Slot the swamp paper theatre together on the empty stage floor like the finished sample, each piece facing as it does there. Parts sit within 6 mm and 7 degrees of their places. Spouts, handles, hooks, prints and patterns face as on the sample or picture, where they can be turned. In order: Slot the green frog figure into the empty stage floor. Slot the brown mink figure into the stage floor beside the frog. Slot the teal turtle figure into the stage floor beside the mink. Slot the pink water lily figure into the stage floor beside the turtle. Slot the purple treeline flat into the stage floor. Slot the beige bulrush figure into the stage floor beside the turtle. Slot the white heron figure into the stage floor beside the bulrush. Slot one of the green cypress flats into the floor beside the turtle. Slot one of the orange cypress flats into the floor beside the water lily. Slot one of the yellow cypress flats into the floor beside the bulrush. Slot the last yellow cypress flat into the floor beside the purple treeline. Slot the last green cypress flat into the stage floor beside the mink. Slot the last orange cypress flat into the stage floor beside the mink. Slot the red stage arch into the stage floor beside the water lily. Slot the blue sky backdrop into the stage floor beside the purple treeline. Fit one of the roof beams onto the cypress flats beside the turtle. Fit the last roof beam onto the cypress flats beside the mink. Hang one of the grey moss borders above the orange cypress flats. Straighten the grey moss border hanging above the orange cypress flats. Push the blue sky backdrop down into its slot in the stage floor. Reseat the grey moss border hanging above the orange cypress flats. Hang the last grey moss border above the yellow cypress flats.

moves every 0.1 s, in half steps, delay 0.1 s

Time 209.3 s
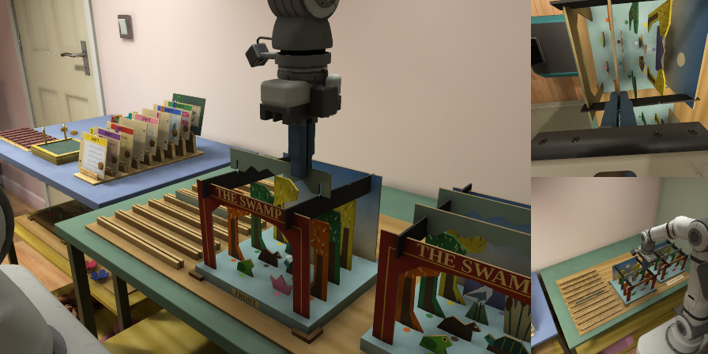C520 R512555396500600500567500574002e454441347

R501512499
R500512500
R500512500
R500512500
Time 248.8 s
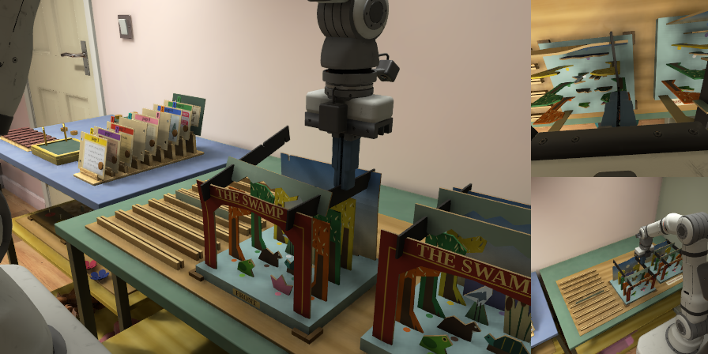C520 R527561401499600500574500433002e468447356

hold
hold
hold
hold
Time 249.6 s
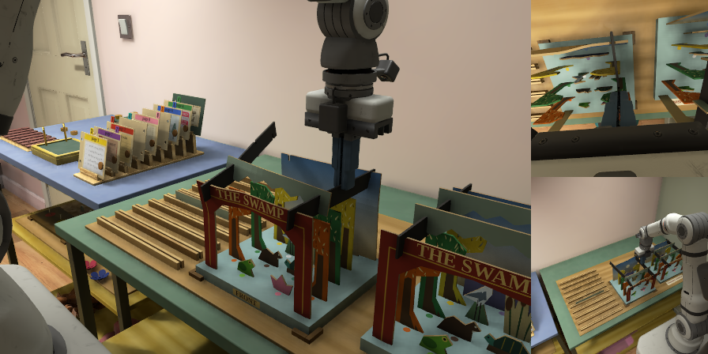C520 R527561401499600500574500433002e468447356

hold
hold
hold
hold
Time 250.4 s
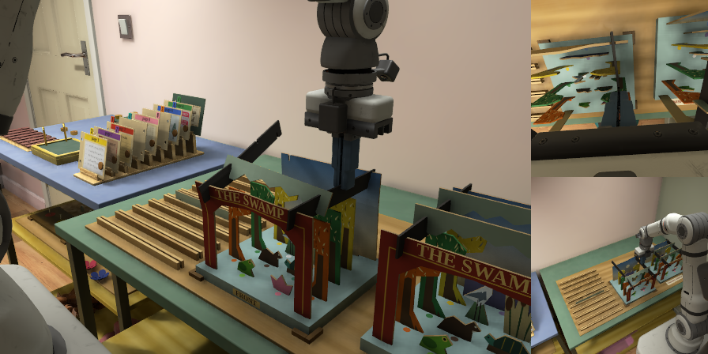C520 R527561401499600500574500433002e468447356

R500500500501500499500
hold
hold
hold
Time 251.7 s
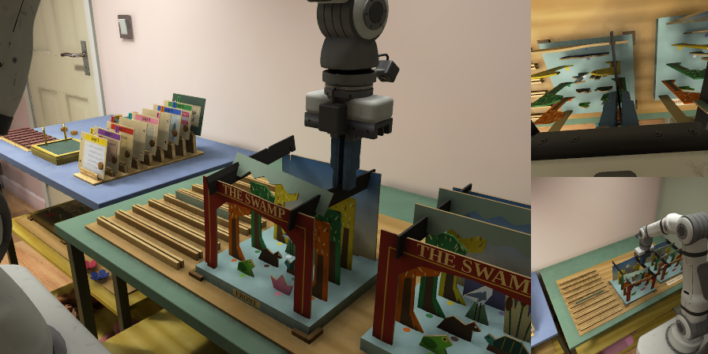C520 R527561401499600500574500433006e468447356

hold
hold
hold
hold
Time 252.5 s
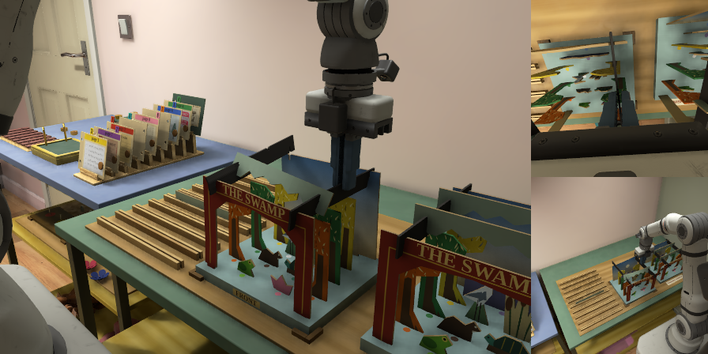C520 R527560401500600500574500433006e468447356

R500470500500500500512
R500454500501496499500
R499444501500490500506
R495452506500470500500
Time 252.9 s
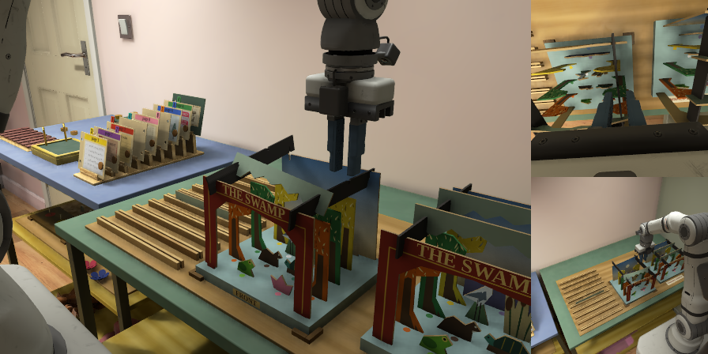C520 R527554401500600500576500435023e465445354

R491466510500450500508
R488476513500430500500
R487476515499416499509
R485478516499410499500
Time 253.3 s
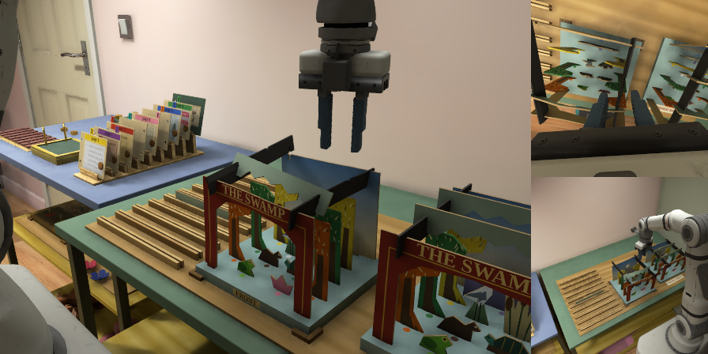C520 R526546404500600500594500467037e462444352

R484478518500410500508
R484476518500410500500
R485476516500410500508
R485478516500414500500
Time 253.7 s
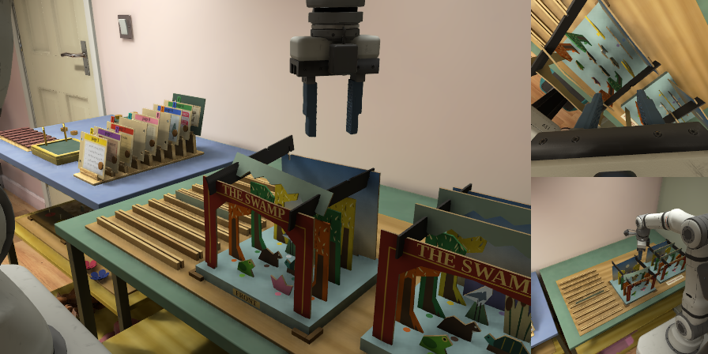C520 R523542407500600500596500529054e459443352

R488482513500424500500
R492486509500448500500
R495492506500472500500
R497496503500486500500
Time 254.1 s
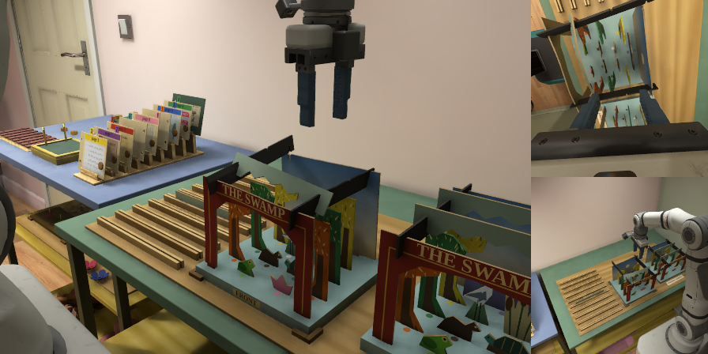C520 R520538410500600500573500568058e458442352

R499498501500490500503
R499498501500492500500
R499498501500494500500
R499498501500496500500
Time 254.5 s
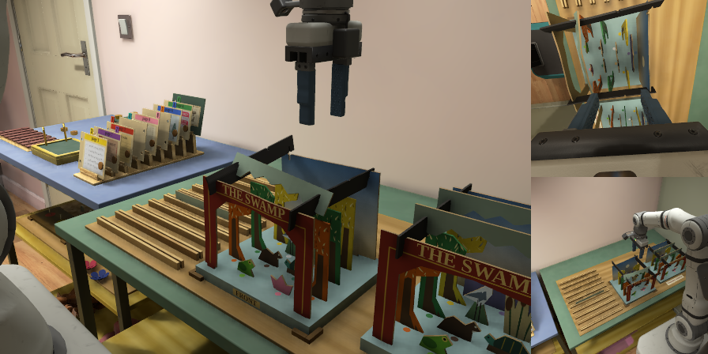C520 R520538410500600500568500573061e457442352

R500498500500496500500
hold
hold
hold
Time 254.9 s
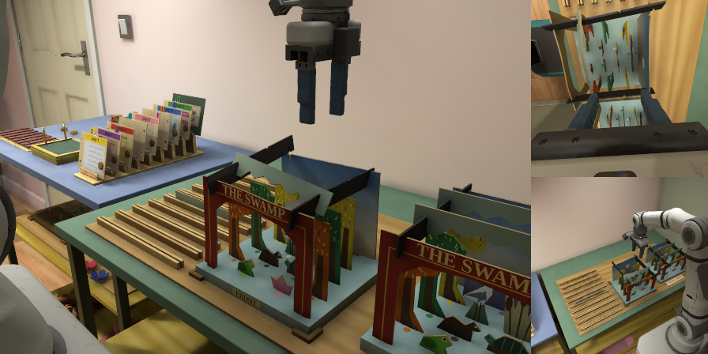C520 R520538410500600500566500575061e457442352

R501510487
R500520473
R500532449
R499542435
R500548425
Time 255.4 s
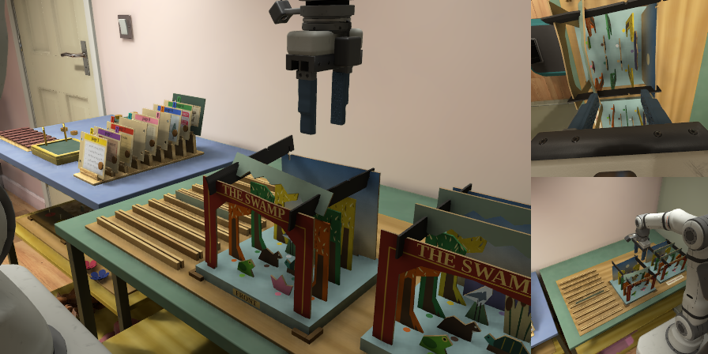C520 R520541405500600500567500575061e457442350

R502548426
R503538443
R501524463
R500512482
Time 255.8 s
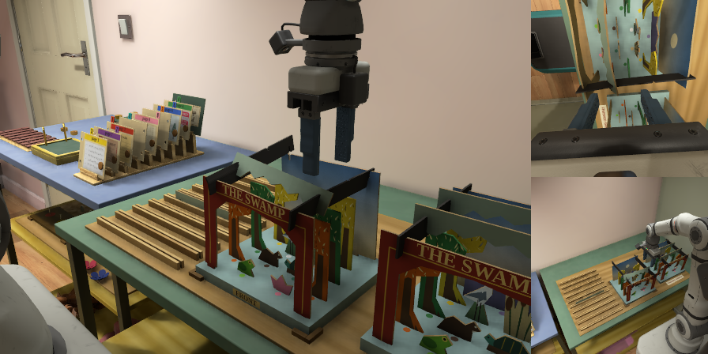C520 R520551391499600500567500575061e457441346

R500504492
R500502497
hold
R500500497
R500500497
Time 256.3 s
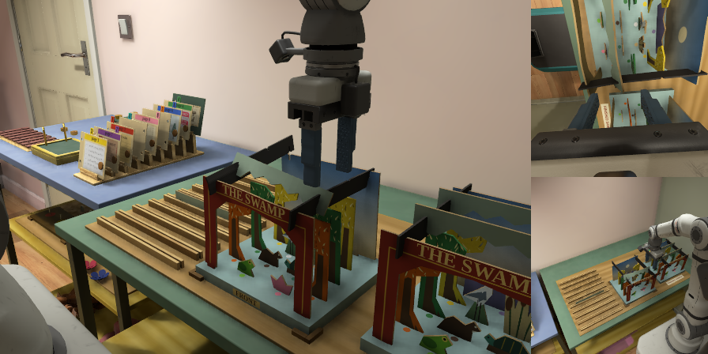C520 R520552389500600500567500575061e457441345

hold
hold
R492500509
R481500518
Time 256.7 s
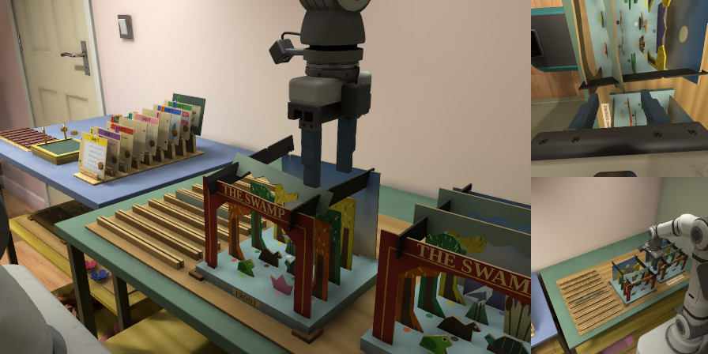C520 R520553388500600500567500575061e457441345

R463500532
R453498541
R447498547
R447500547
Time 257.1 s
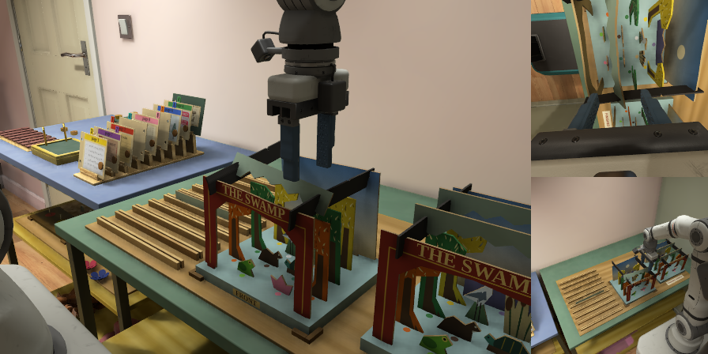C520 R514552394500600500566500575061e454441346

R459500536
R474500523
R488500511
R493500505
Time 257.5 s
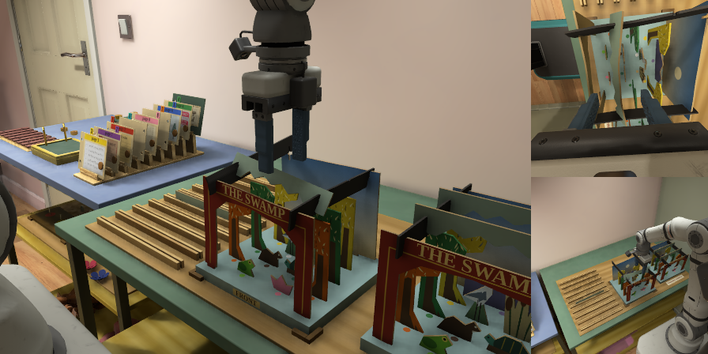C520 R506552402500600500567500575061e452440348

hold
hold
R499500501
hold
hold
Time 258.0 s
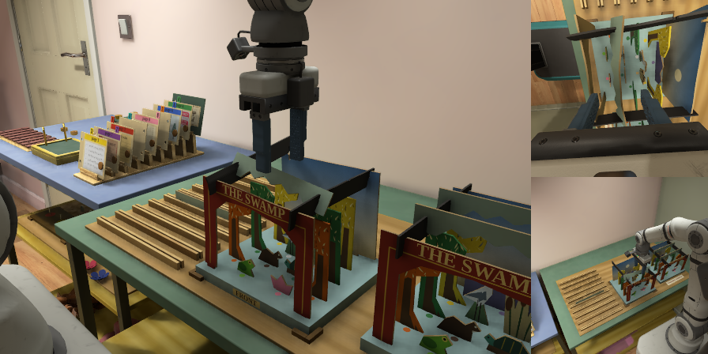C520 R505552402500600500567500575061e451440348

hold
R492500506
R481500515
R465498530
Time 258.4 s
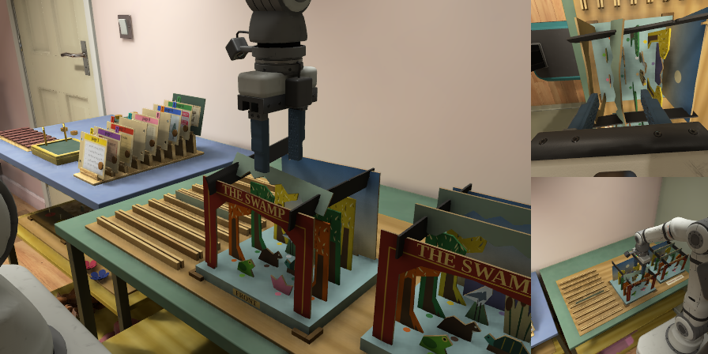C520 R504553403500600500567500575061e451440348

R454498539
R447500547
R449500545
R461500535
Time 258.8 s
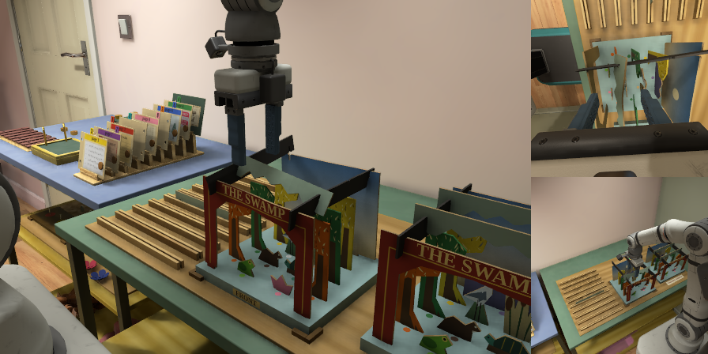C520 R495552411500600500566500575061e449440350

R476500521
R488500511
hold
R497500503
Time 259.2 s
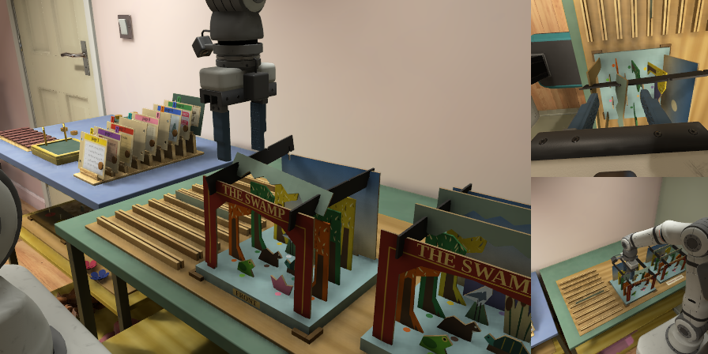C520 R490552415500600500567500575061e448440352

hold
R499500501
hold
hold
R505490494500500500492
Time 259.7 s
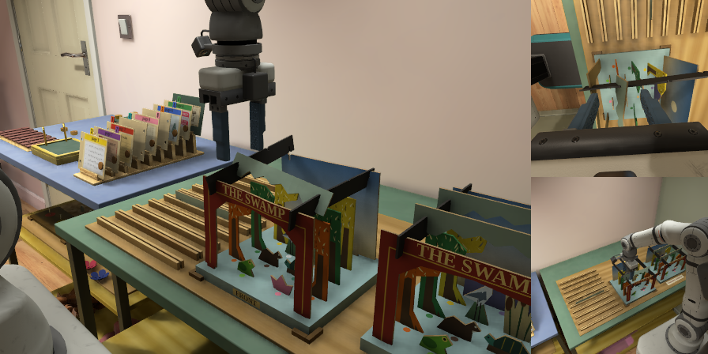C520 R490553416500600500567500575061e448441352

R515482486499500501483
R531480477493498510500
R549486469487496521487
R563494463482492529500
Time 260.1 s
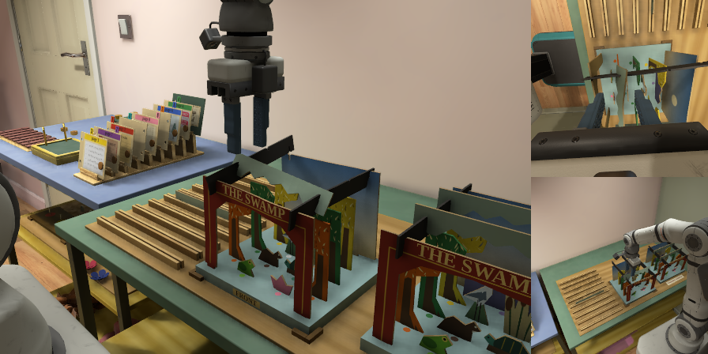C520 R494549412495600497566505575039e449440351

R569498459479490532492
R571498457476488532500
R571498457476488532493
R566500460476490530500
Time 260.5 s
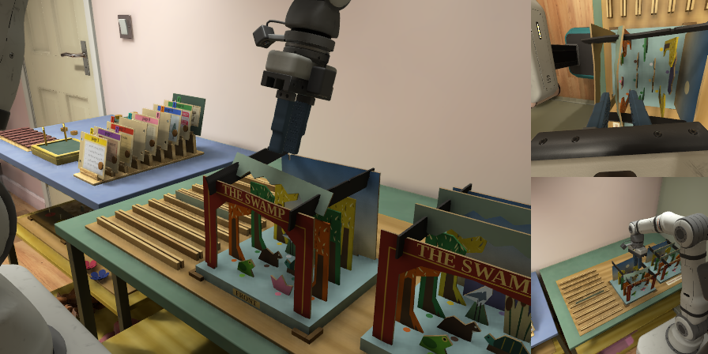C520 R508549404474595482556530577023e462445358

R557504463479490527500
R535514470484492518500
R514524472491494510500
R498524482496498504500
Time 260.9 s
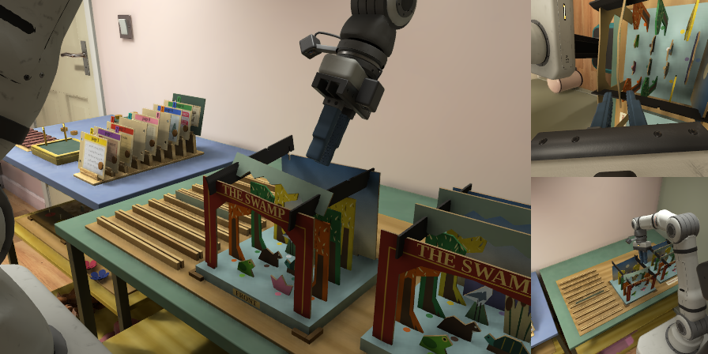C520 R517550398461587469546547575020e477454364

R494520489499500501497
R496512496500500500497
R496506496
R496502499
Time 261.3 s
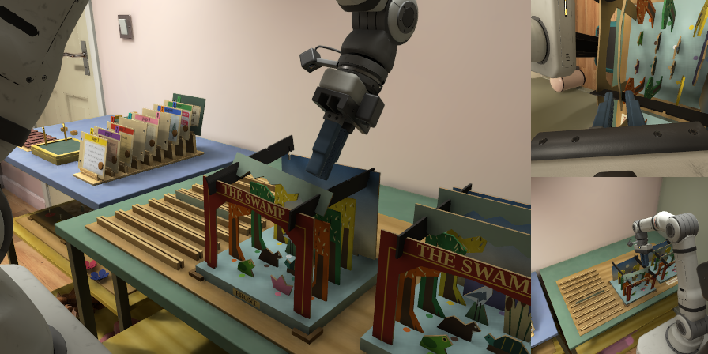C520 R517554395459585467544550575017e478455365

hold
R500502500
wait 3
R500500500500500500497
R499504499
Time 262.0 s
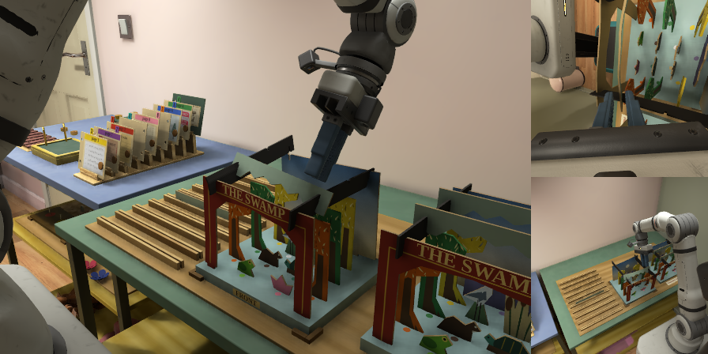C520 R516554395459585467544549575017e478455365

R497508497501500499500
R496510499503500497500
R494510497
R496510496
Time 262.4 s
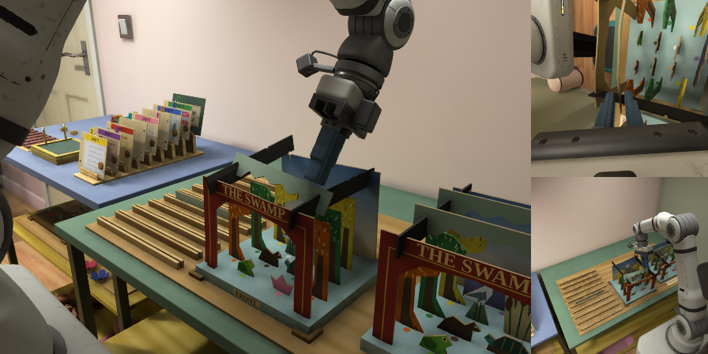C520 R516556394460586468545548575014e478454365

R496510496
R496508496
R496508496
R496508496
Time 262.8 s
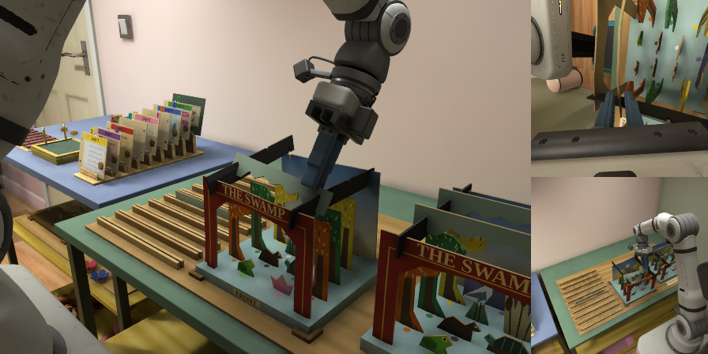C520 R515558394460586468545548575014e478454365

R497508497
R497508497
R496508496
R496510496
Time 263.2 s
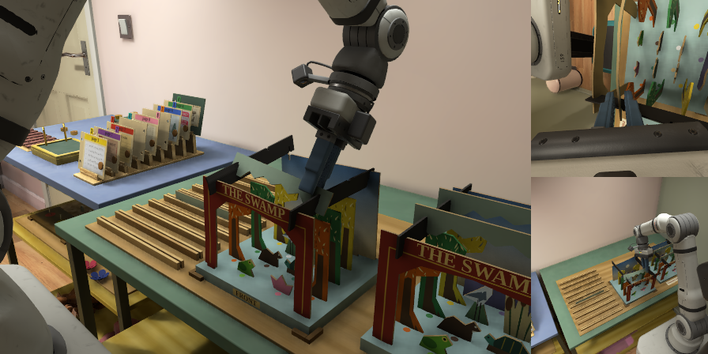C520 R514560393461586468545548575014e478454365

R496510496
R496510496
R496508496
R496506496
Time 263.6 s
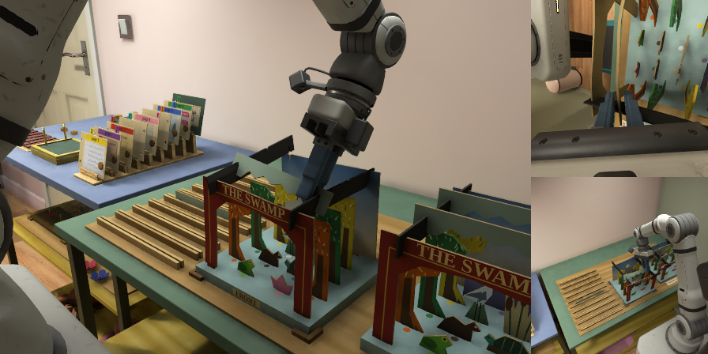C520 R513562392460586468545548575014e478455365

hold
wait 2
R500500500500500500497
R500500500500500500496
hold
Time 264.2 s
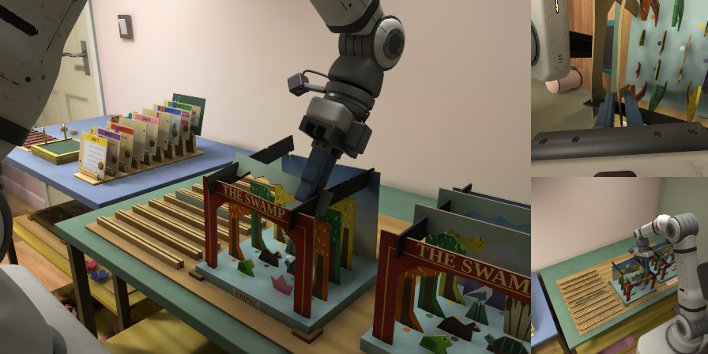C520 R513562392460586468545548575014e478455365

R500500500500500500497
hold
R500500500500500500497
hold
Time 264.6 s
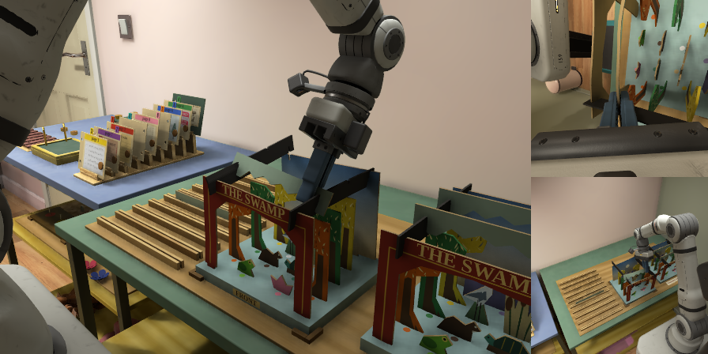C520 R513563392460586468545548575004e478455365

hold
hold
hold
R501500501505502497508
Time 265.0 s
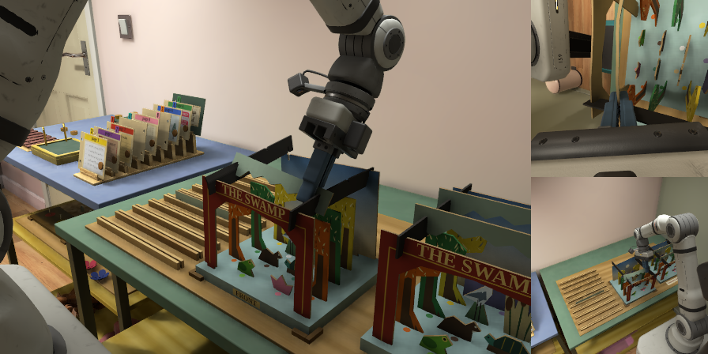C520 R513562392461586468545548575003e478455365

R501500501510504492500
R500500503511506491500
R500500503511506491500
R502500504511506491500
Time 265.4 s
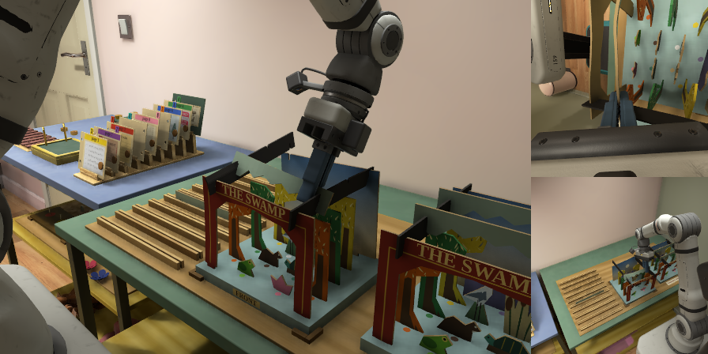C520 R513563392464589473548543576003e476453363

R501498501511506491500
R501498501511506491500
R503500503511504491500
R502500504511504491500
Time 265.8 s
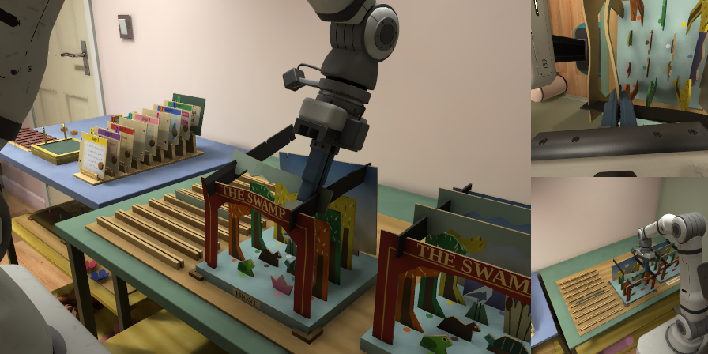C520 R513562393468593481554534577003e473450360

R502500504509504490500
R501500501507504493500
hold
R500500500
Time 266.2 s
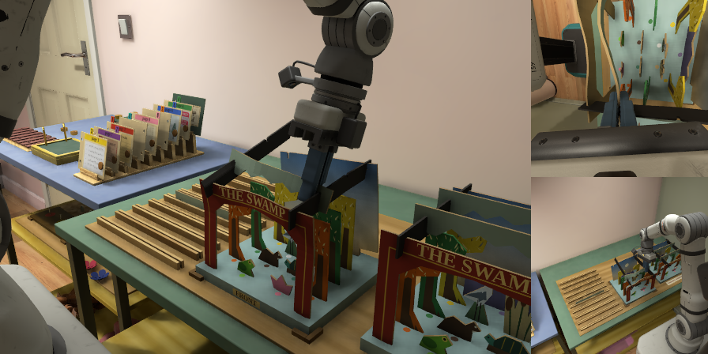C520 R514563393474596487558526577003e471448357

hold
hold
hold
R500500500501500499500
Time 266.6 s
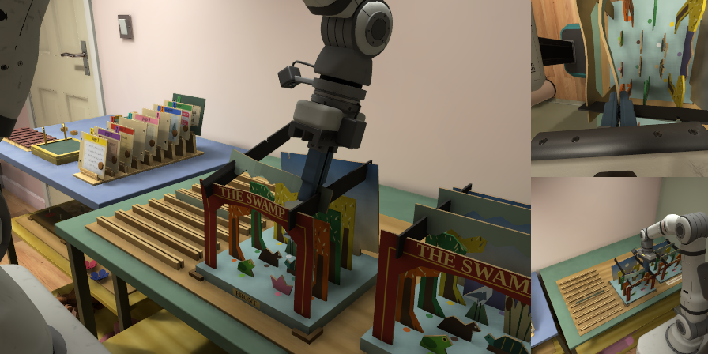C520 R514563393474596488558526577003e470448357

R501500501504502496500
R501500501505502494500
R501500501507502493500
R501500501505502491500
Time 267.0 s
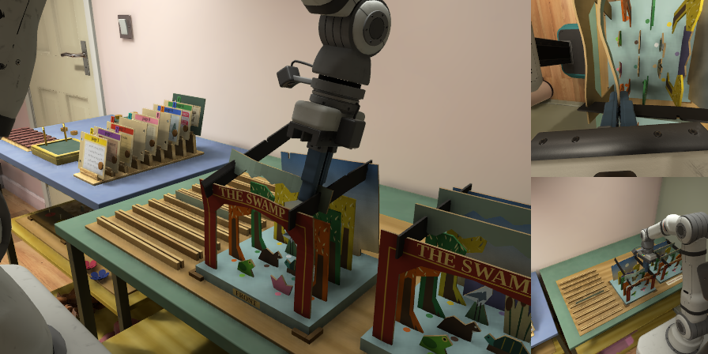C520 R514563393476597490559523577003e469448356

R503502500504504493500
R503502500504502493500
R503502500504502493500
R501502501505502491500
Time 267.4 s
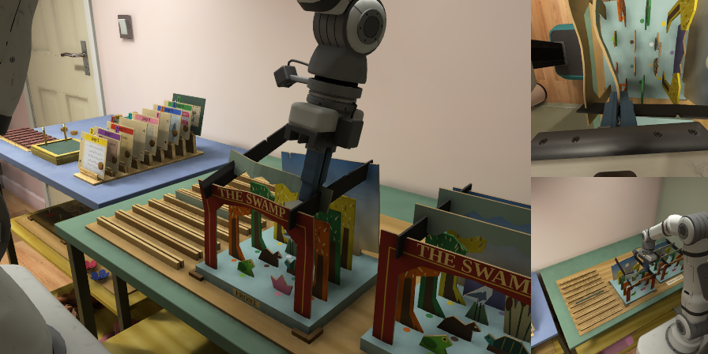C520 R514563394480598494562518577003e468446355

R501502501504502490500
hold
hold
hold
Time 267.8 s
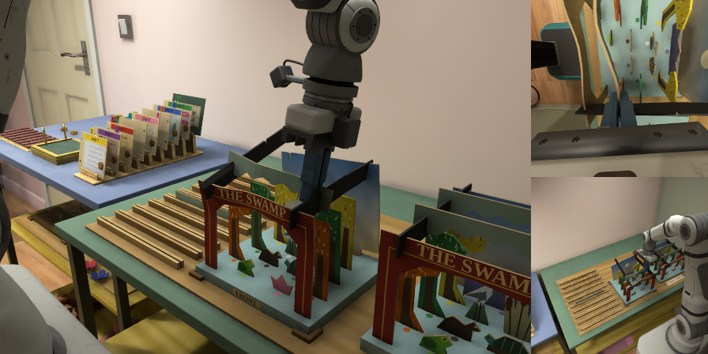C520 R514563394484599497563513577003e466445353

hold
hold
hold
R500500500503500497500
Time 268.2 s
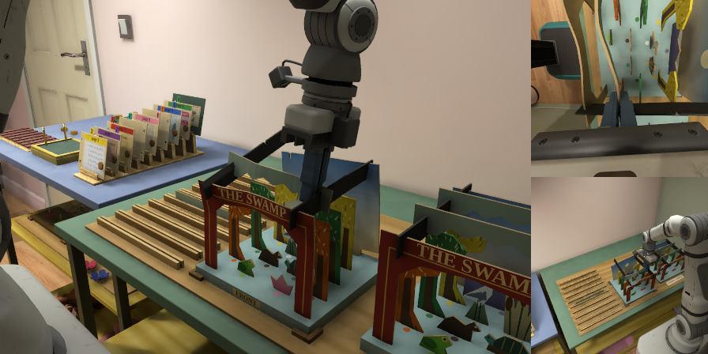C520 R514563394485599496563512577003e466445353

R501500501505502497500
R501500501507502495500
hold
R501500501504500496500
